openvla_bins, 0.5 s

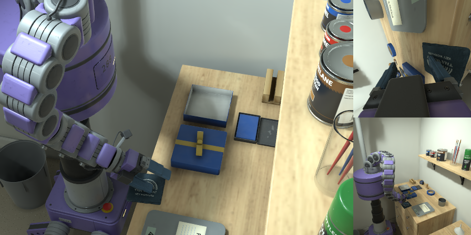R -55 179 1373, 82 46 35, -56 48 67, 86. Camera 1212, 0 -66 -76

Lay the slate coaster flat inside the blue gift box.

114 117 120 129 128 130 137
